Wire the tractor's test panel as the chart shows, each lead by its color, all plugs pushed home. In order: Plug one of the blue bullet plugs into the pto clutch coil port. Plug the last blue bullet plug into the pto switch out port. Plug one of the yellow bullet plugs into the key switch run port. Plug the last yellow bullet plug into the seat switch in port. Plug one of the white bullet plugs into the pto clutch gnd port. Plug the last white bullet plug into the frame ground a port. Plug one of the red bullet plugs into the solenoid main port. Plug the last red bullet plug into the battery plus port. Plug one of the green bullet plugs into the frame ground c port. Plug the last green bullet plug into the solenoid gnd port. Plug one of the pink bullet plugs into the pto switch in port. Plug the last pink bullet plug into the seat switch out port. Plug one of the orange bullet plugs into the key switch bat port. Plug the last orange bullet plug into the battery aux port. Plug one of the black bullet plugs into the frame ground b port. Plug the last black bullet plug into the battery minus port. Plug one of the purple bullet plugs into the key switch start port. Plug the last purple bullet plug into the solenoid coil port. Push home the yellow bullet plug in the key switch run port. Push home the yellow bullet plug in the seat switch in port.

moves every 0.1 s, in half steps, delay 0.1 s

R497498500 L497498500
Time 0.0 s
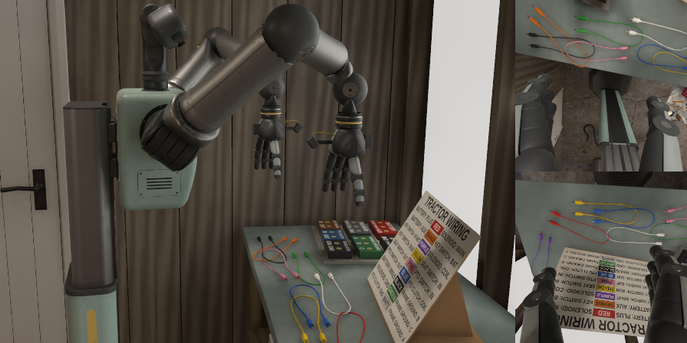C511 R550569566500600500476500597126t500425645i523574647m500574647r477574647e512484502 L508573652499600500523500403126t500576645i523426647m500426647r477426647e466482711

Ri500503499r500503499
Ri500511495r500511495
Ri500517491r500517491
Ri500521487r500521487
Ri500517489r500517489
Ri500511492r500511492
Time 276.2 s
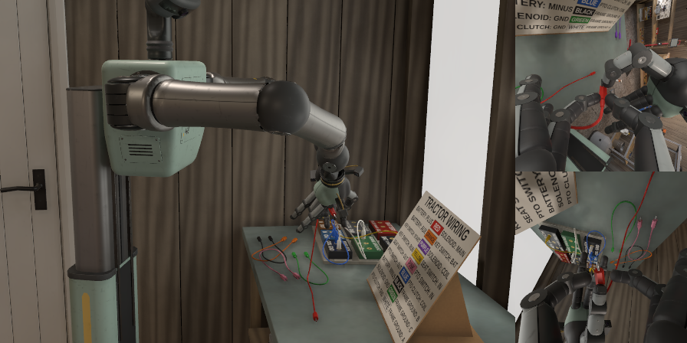C511 R550594611510577563405527483022t500479629i523601630m500519631r477602630e508517502 L549593619497562422476424440004t500514644i523414642m500492646r477422645e505521732

R494486411495502503500i500501499 Li500505502
R483494395489504508500r500502498
R472504397480508514500r500503497e469468463
R465514408474510518500e481464479 Li500503501
R462520414468514520500
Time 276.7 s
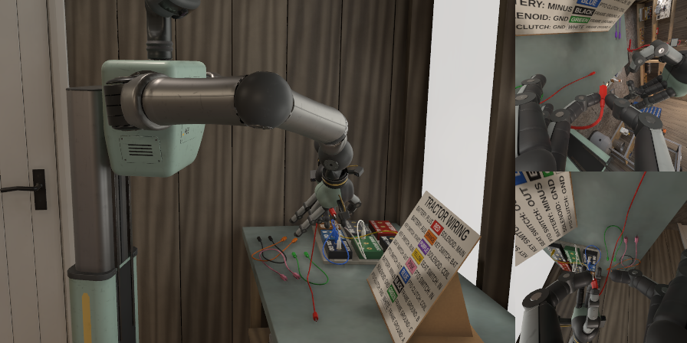C511 R546594588507584555403518485022t500480629i523602629m500519631r477600631e499510490 L548593618497562422476424440004t500514644i523420644m500492646r477422645e505521732

R461526420464516522500
R462534424463518521500
R462544429462518519500
R468560440463518516500
R476576456464518515500e542512554
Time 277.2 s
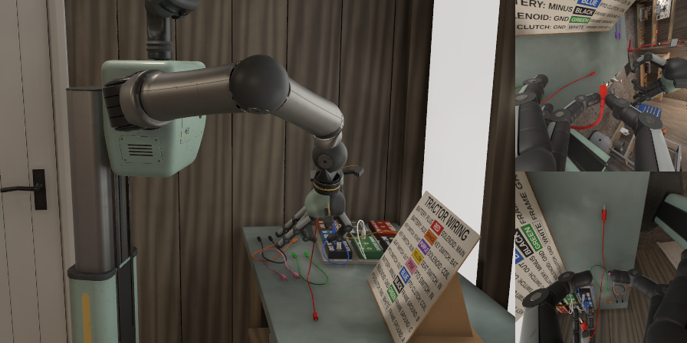C511 R536604567497597525400497498022t500480629i523602629m500519631r477600631e501507493 L548593618497562422476424440004t500514644i523422645m500492646r477422645e505521732

R487592478466516514500
R493598493470512509500
R496582501481508504500
R497556500491504501500
R496526498
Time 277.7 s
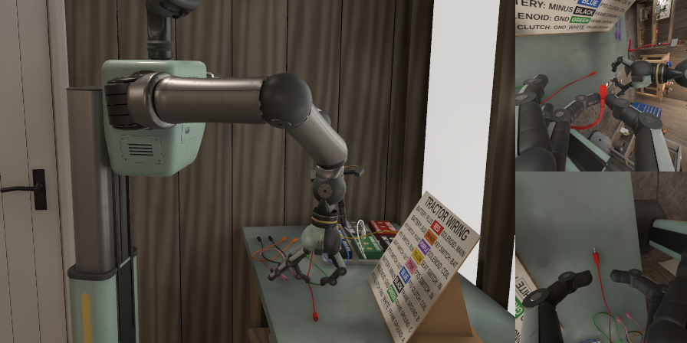C511 R534628563488599501401488512022t500480629i523602629m500519631r477600631e511517507 L549593619497562422476424440004t500514644i523422645m500492646r477422645e505521732

hold
hold
hold
hold
hold
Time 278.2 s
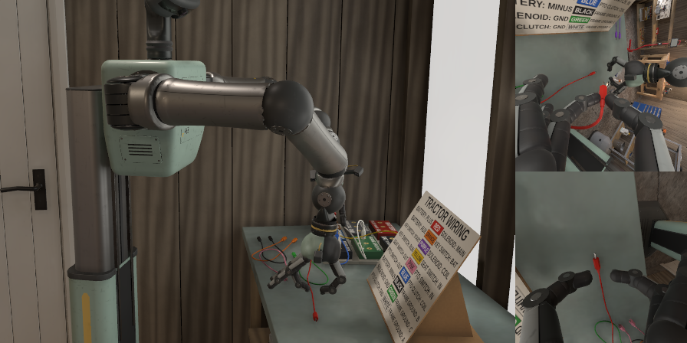C511 R534629562489599501401489512022t500480629i523602629m500519631r477600631e511517508 L549593619497562422476424440004t500514644i523422645m500492646r477422645e505521732

R499500498
R498500501
R497500500
hold
hold
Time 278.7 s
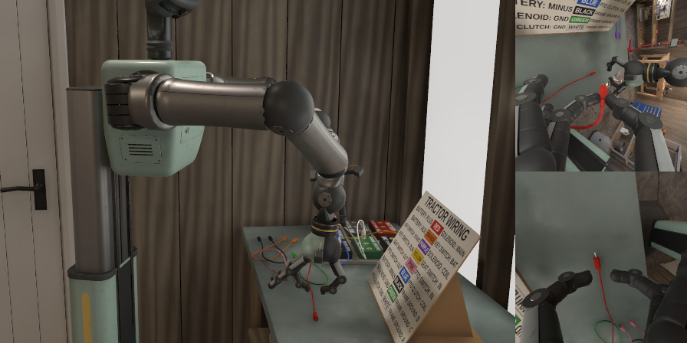C511 R534629562489599501401489512022t500480629i523602629m500519631r477600631e511517508 L548593619497562422476424440004t500514644i523422645m500492646r477422645e505521732

hold
R500512503500498500500
R501528509500496500500
R500542514500492500500
R500552514500490500500
R501558512502492499500
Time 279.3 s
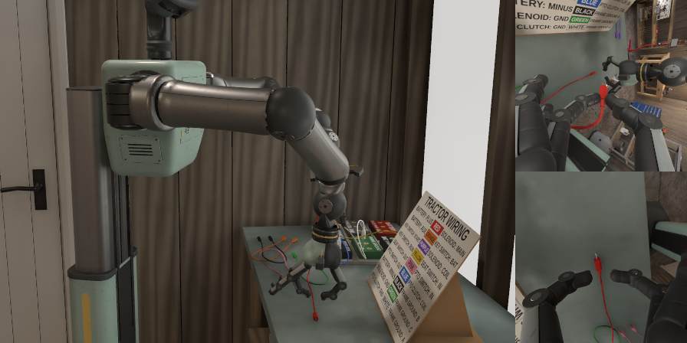C511 R535638565488599500401488507022t500480629i523602629m500519631r477600631e513523513 L549593619497562422476424440004t500514644i523422645m500492646r477422645e505521732

R499558508502494499500
R498546504e506526523
R497528500
R499512498
hold
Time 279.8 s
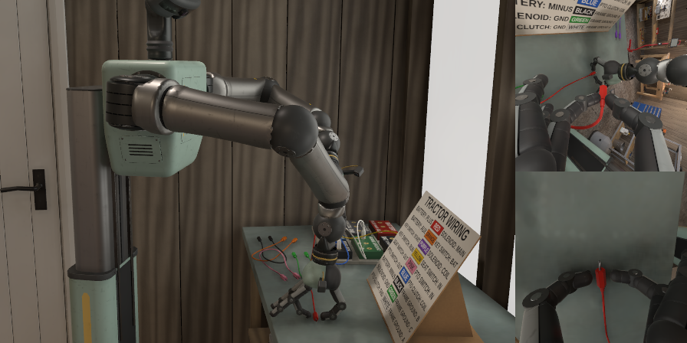C511 R535648567489599501401489504021t500480628i523602629m500519631r477600631e514529517 L549593619497562422476424440004t500514644i523422645m500492646r477422645e505521732

Rt500498501
hold
Rt500500501m500498500r500502498
Rt500503502m500495500
R494502499
Rt500503502m500495500r500503497
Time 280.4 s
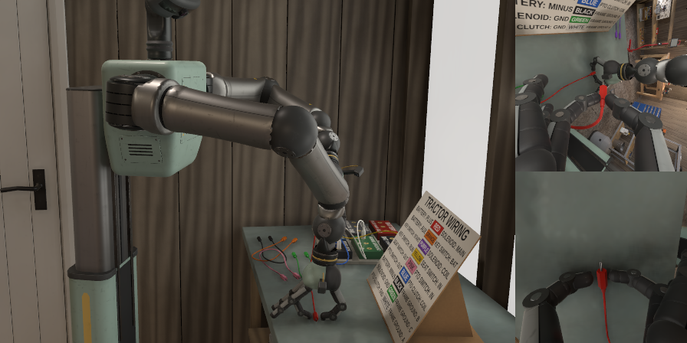C511 R536648567489599501401489504016t500482628i523602629m500516631r477599632e514529517 L549593619497562422476424440004t500514644i523422645m500492646r477422645e505521732

Rt500503501m500495500
Rm500495500
Rt500503501
Rt500498501m500499500
Rt500499500i500499501m500497498r500503498
Rt500501499i500495504m500495497r500500499
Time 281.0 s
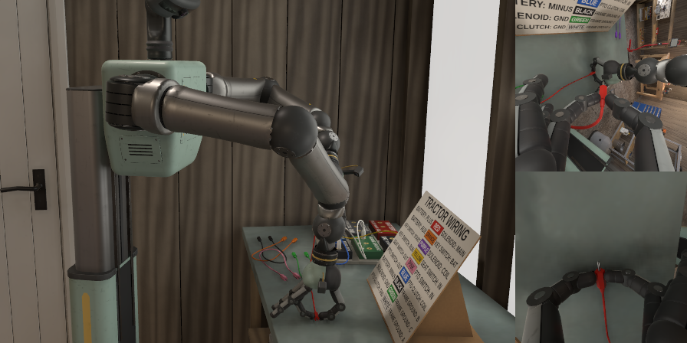C511 R535648567489599501401489504009t500484628i523602629m500511631r477599632e514529517 L548593619497562422476424440004t500514644i523422645m500492646r477422645e505521732

R496498498i500494505r500498501 L500498503
R496480498t500502500i500494505r500495504 L511498519502494506500
R496458498i500494505r500495504 L524498542505486514500
R499434498502500499500t500503500i500494504m500496499r500494504 L536496563507478520500
R497418500504498499500t500504499i500495503r500493505 L543496575509470528500
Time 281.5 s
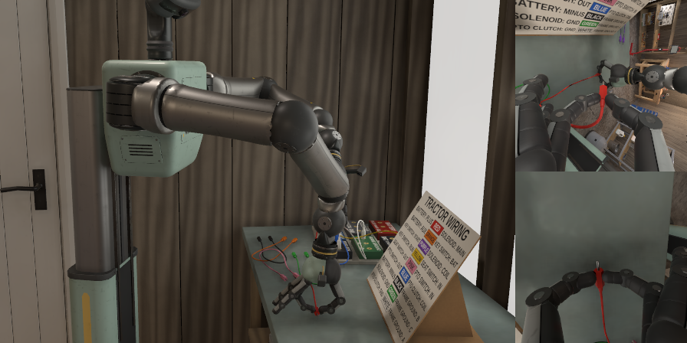C511 R535640567489599501401489504006t500485628i523594637m500509630r477594636e514524514 L554593627499564423489424436004t500514644i523422645m500492646r477422645e502520734

R497412500506496498500i500496503m500494498r500493504 L545496578512464531500e491486508
R499414498509496499500t500505498i500493504m500493497r500493504 L545496576512462531500e493488505
R500416503510496498500t500505498m500492496r500493504 L543496572510460532500e496492505
R504418512512496496500t500506497i500495503r500494503 L541498569510458532500e499492498
R508424526514496495500i500494503r500494503 L540496567510456532500
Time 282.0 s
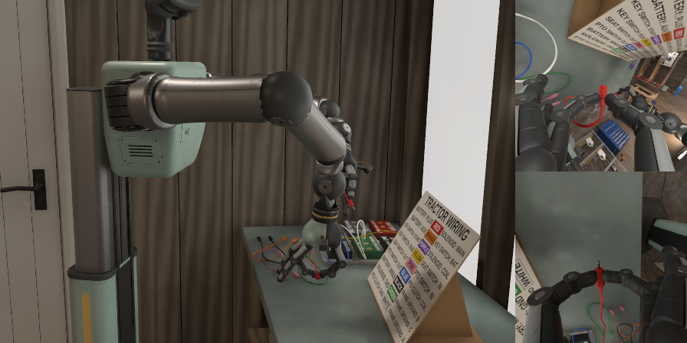C511 R536615569492599511400492499005t500486629i523585642m500509631r477583642e509511505 L568592650505573432540436435004t500514644i523422645m500492646r477422645e499517736

R513432542515494497500t500505498i500494503m500493497r500494503 L539498566510454532500
R516450555515494497500t500504498i500496502 L536500565509452530500
R523462564514494495500i500497501m500494497 L534498566508450529500
R525474571515494494500i500499500r500500501 L528500568508450529500
R524482573517494493500t500503498i500501499m500495497r500503499e516504533 L521502568508450529500
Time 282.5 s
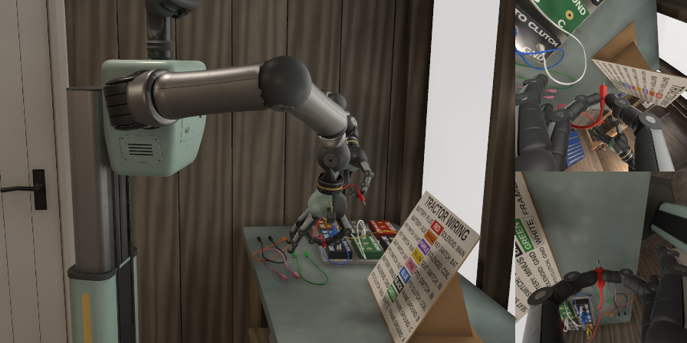C511 R542604586496597524400497493005t500486629i523579644m500509631r477579645e511507508 L578593669513580442581458459004t500514644i523422645m500492646r477422645e498517736

R523488574517494493500i500505498m500496498r500505498 L516502569505448528500
R523490572516494491500t500502499i500507497r500506496 L511502568506446525500
R524490573516494491500i500507496m500497498r500507496 L508506570504446524500
R523490572517496493500i500506497r500506496 L505506570503446522500
R524490573517496493500i500505497r500505497 L503506571502446520500
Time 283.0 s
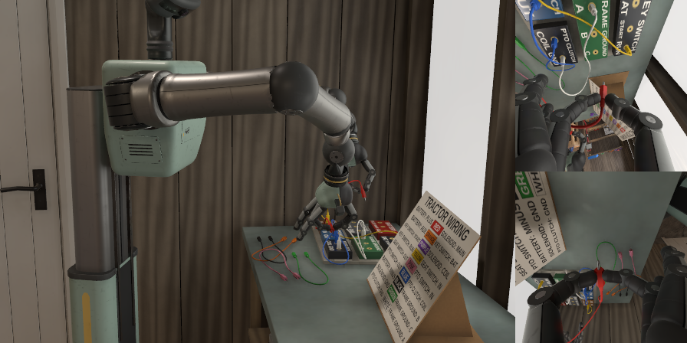C511 R549601605500593536401505488005t500486629i523587640m500509631r477587641e515510517 L581595687519585452598478500004t500514644i523422645m500492646r477422645e494517739

R524492573516494491500i500504498r500504497 L503508571502446520500
R525490575515494490500 L504508573499444520500
R524490573516496491500r500502499e513512542 L505506574500444517500e492496503
R524490573516496491500i500501499 L504506575500444517500
R524488573515494490500r500499501 L505506574499444516500
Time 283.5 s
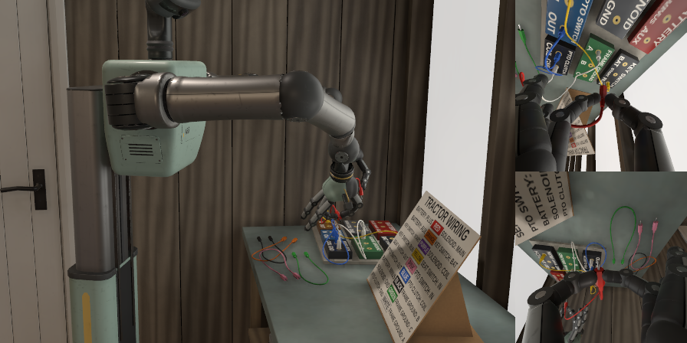C511 R557599626504587549402514484005t500486629i523591638m500509631r477591638e518514527 L583598708526590464586496550004t500514644i523422645m500492646r477422645e491517741

R523488574513496491500 L504508575499446513500
R524490576513496491500t500503498i500499501 L505508577498448511500
R525490578513496491500i500498501 L504508583497448509500
R525488575511498492500 L505512584497450507500
R524488576510498493500i500499500m500496498r500499501 L505524584497452507500
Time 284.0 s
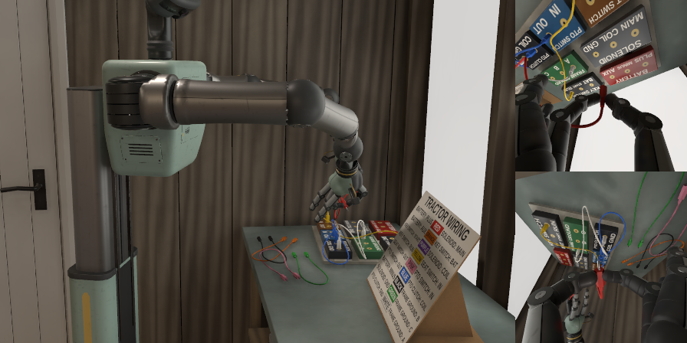C511 R565596650509580560404523483005t500486629i523589639m500509631r477590639e520518542 L586602733532592477548506588004t500514644i523422645m500492646r477422645e489518741

R524488573510498493500i500498501r500498501 L505540577496456505500
R518490558508498494500r500497502 L503568554498462504500
R511494536i500497502 L501590529500474503500
R504496517 L499580508500486500500
R500496500502500499500 L497554500e520516491
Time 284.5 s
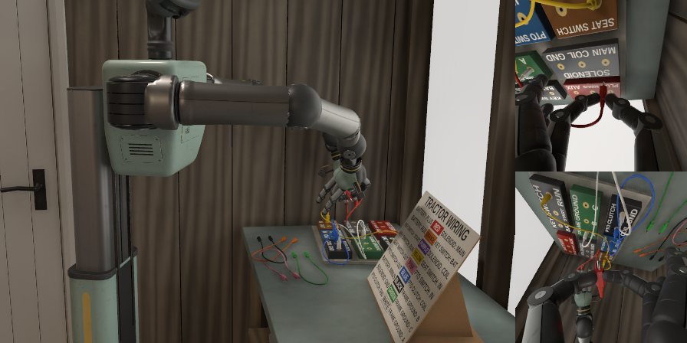C511 R569595662510577563405527482005t500486629i523587640m500509631r477587641e520521554 L587620744534593483524509597004t500514644i523422645m500492646r477422645e493524739

L497526495
hold
hold
hold
hold
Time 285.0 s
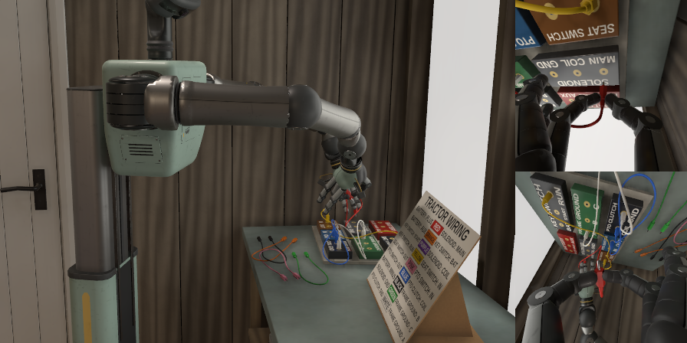C511 R569595661510577563405527482005t500486629i523586641m500509631r477587641e520521554 L587624744535592483524509597004t500514644i523422645m500492646r477422645e494525739

hold
hold
R495498496
hold
L498496497
hold
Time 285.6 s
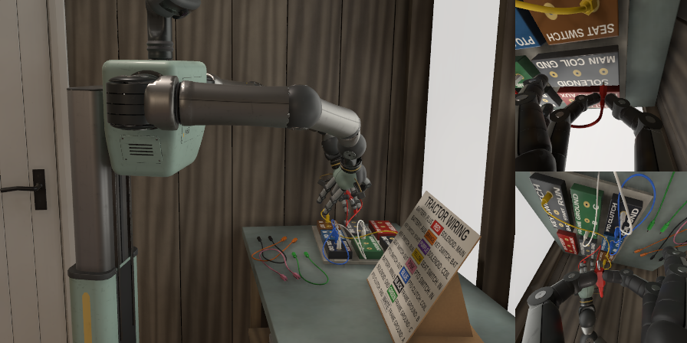C511 R569595661510577563405527482005t500486629i523586641m500509631r477587641e520521554 L587624744535592483524509597004t500514644i523422645m500492646r477422645e494525739

hold
L495502496501500502500
L494506495505500504500
L495512493509500506500
L496516491510502508500
L495514493506500505500
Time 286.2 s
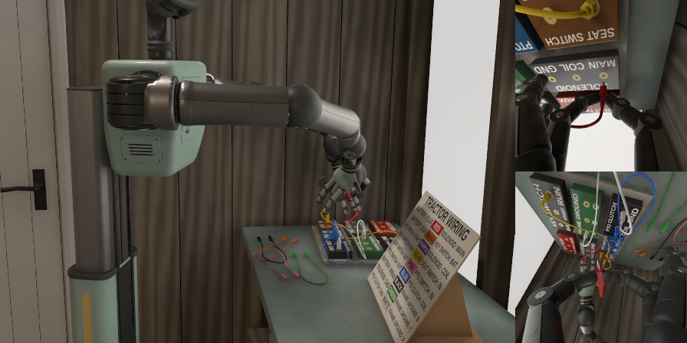C511 R569595661510577563405527482005t500486629i523586641m500509631r477587641e520521554 L586627743530594488524505597004t500514644i523422645m500492646r477422645e497525737

L496508498502500503500
L496506498
L496508498
L496508498
L498506497
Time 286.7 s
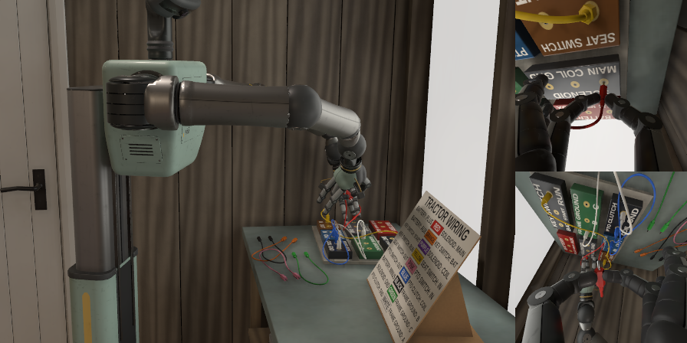C511 R569595661510577563405527482005t500486629i523586641m500509631r477587641e520521554 L586629743529595489524504597004t500514644i523422645m500492646r477422645e498526736

hold
hold
L497502500
hold
hold
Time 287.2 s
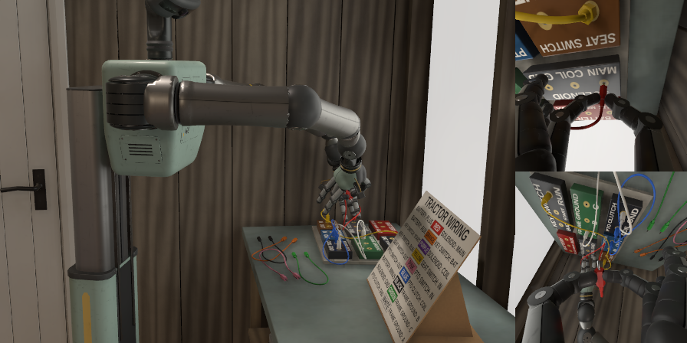C511 R569595661510577563405527482005t500486629i523586641m500509631r477587641e520521554 L586630743529595489524504597004t500514644i523422645m500492646r477422645e498527736

L496506498498500497500
L496512501495500493500
L496516501495500496500
L496518498
L498520497500500500500
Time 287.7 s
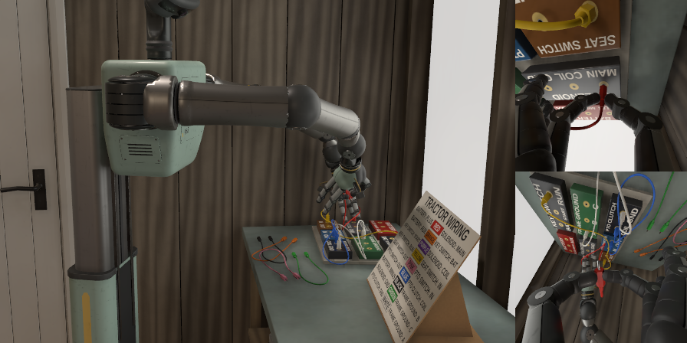C511 R568595661510577564405527482005t500486629i523586641m500509631r477587641e520521554 L586631743532594486524506597004t500513643i523422645m500492646r477422645e497528736

L497522500
L499520498500500500500
L498512497
L498506497
L498500497
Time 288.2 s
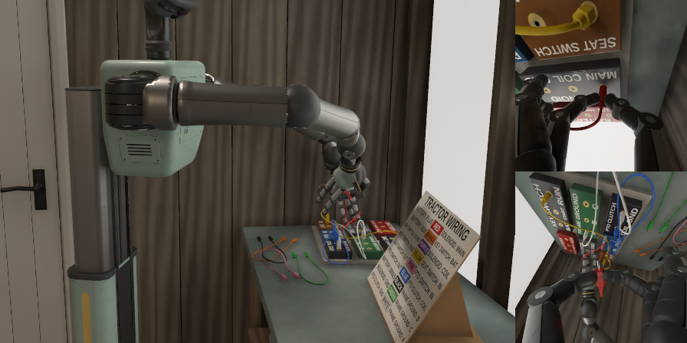C511 R569595661510577563405527482005t500486629i523586641m500509631r477587641e520521554 L586632743533594486524506597004t500513643i523422645m500491645r477422645e497528736

L498500497
L498500497
hold
hold
Lm500537474
Lt500482492i500494497m500528483r500494497
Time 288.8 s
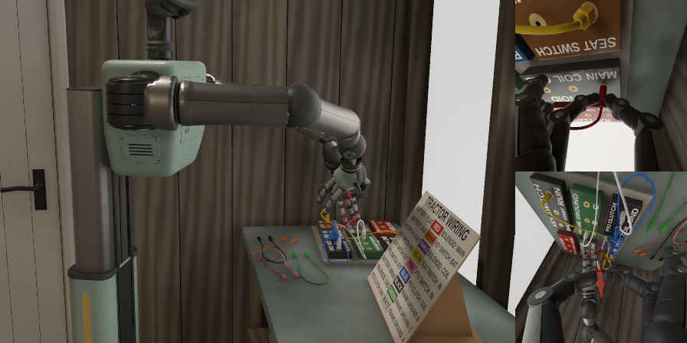C511 R569595661510577563405527482005t500486629i523586641m500509631r477587641e520521554 L586632743532594486524506597004t500513643i523422645m500492645r477422645e497528737

Lt500496498i500486492m500508495r500486492
Lt500506502i500479487m500492501r500481489
Lt500507502i500485490m500490501r500485491
L498500497t500507502i500490493m500489502r500489492
Li500494495m500494501r500493494
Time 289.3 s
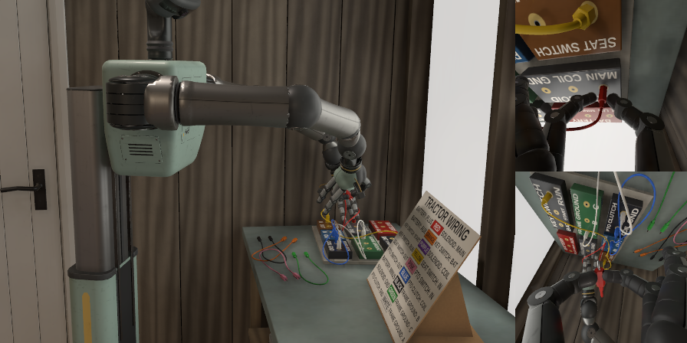C511 R569595661510577563405527482005t500486629i523586641m500509631r477587641e520521554 L586633743532594486524506597021t500520645i523401632m500481647r477401632e497528737

Lt500502500m500498500
L496490498m500501500
L490468500t500499500
L483440500
L476412500500504500500
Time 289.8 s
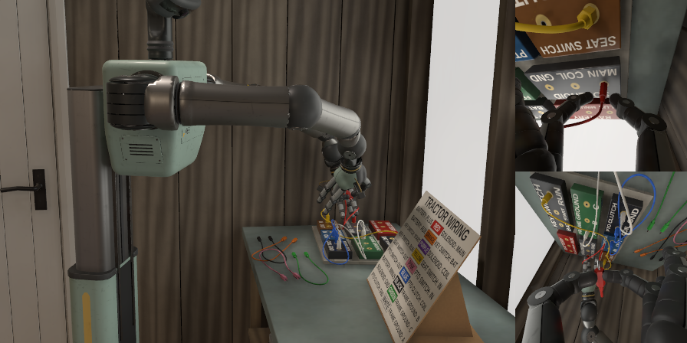C511 R569595661510577563405527482005t500486629i523586641m500509631r477587641e520521554 L584626743532594486524506597022t500520645i523398629m500481647r477399631e493525739

L471396493500514500500
L474406479502532499500r500498498
L480428465502550496500
L487446453503560493500r500497497
L491460445503562493500r500496496
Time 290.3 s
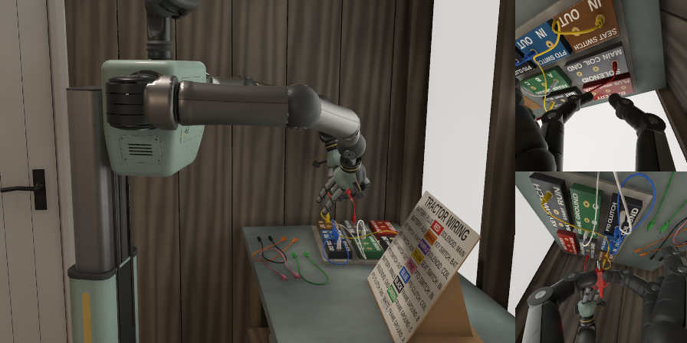C511 R569595661510577563405527482005t500486629i523586641m500509631r477587641e520521554 L579605737529593477555503583021t500520645i523398629m500481647r477400631e485519743

L493468444503564491500r500495495
L491474445501564487500r500495494
L491476448500566486500r500494494
L492476450499566484500r500496496e522490490
L493478451499564481500r500499498e520488493
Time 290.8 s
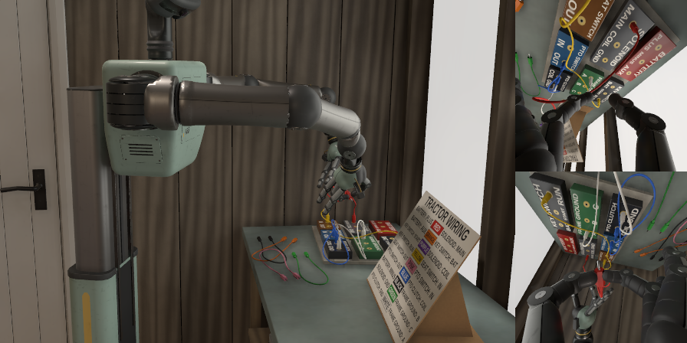C511 R569595661510577563405527482005t500486629i523586641m500509631r477587641e520521554 L577598723522590462593493536021t500520645i523398629m500481647r477397629e488518742

L493478451498564480500
L491480452497564478500r500500499
L494478453494562475500
L494478453493562473500r500498498
L491478452493562473500r500498498
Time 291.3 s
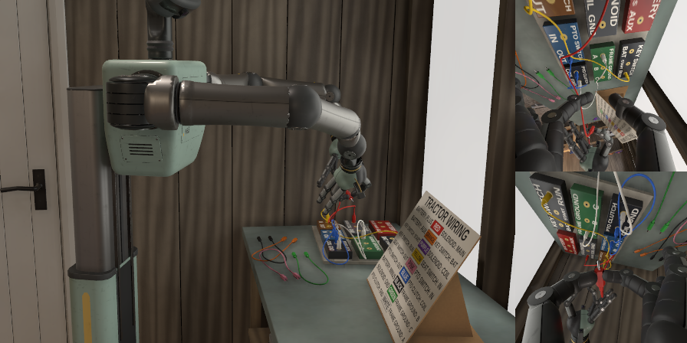C511 R569595661510577563405527482005t500486629i523586641m500509631r477587641e520521554 L576592709514584447591469474021t500520645i523398629m500481647r477402633e491516740

L493478451492560471500
L493478451491560470500
L492478450490558465500r500495495
L492478450489556464500
L491476448488554465500e518488490
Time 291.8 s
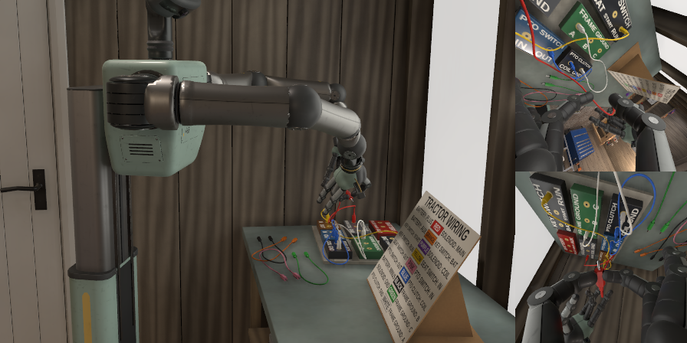C511 R569595661510577563405527482005t500486629i523586641m500509631r477587641e520521554 L574587697506576436557444439021t500520645i523398629m500481647r477403634e495515739

L491476445488552465500
L489476442486550463500
L484480438486548463500
L474492435486544463500
L464506435487538468500
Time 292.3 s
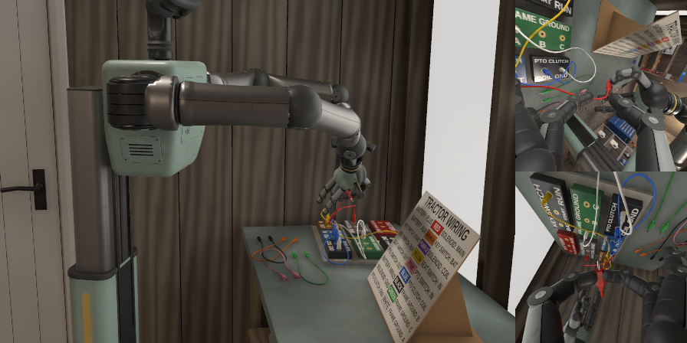C511 R569595661510577563405527482005t500486629i523586641m500509631r477587641e520521554 L571583681498567426503426433021t500520645i523398629m500481647r477402633e496514738

L462516449491522480500
L466520465
L477514482
L490504492500500500500
hold
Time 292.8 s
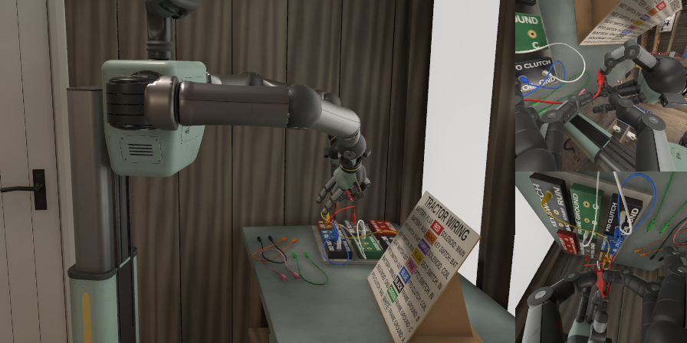C511 R569595661510577563405527482005t500486629i523586641m500509631r477587641e520521554 L564586673496564423490423437021t500520645i523398629m500481647r477402633e492517740

hold
hold
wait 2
L497498500
hold
hold
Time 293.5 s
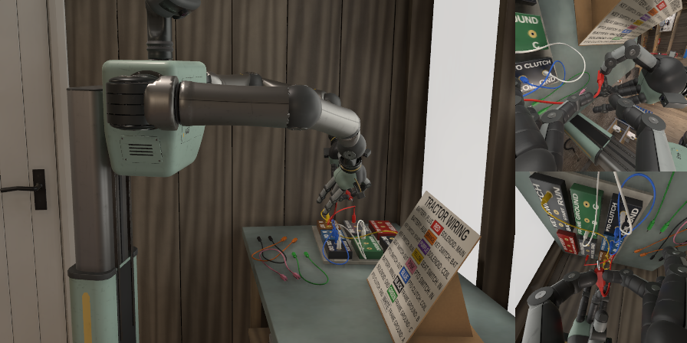C511 R569595661510577563405527482005t500486629i523586641m500509631r477587641e520521554 L565587673496564423490423437021t500520645i523398629m500482647r477402633e492517740

hold
hold
L496498498
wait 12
L500506490500502497500
L503514483501504494500
L506522474501506492500
L509524467500508490500
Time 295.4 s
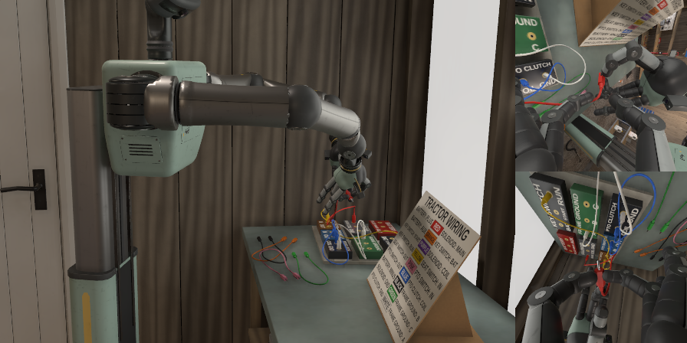C511 R569595661510577563405527482005t500486629i523586641m500509631r477587641e520521554 L565589671496564424487424437021t500520645i523398629m500482647r477402633e494517739

L508520473
L505512482
L500504490
hold
hold
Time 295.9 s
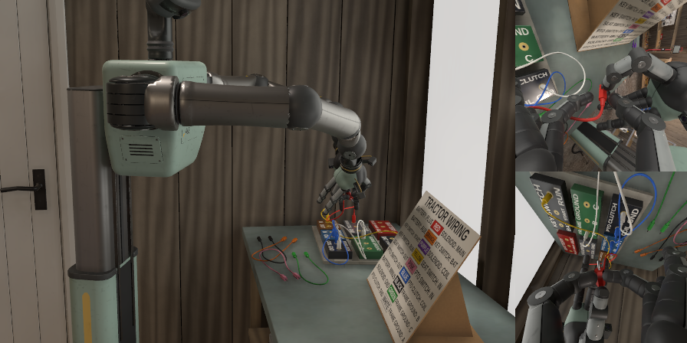C511 R569595661510577563405527482005t500486629i523586641m500509631r477587641e520521554 L567593666496564424482424437021t500520645i523398629m500482647r477402633e497518737

hold
Lt500498500m500502500
Lt500495500m500506500
Lt500495500
Lt500495500m500506500
Lt500497500m500506500
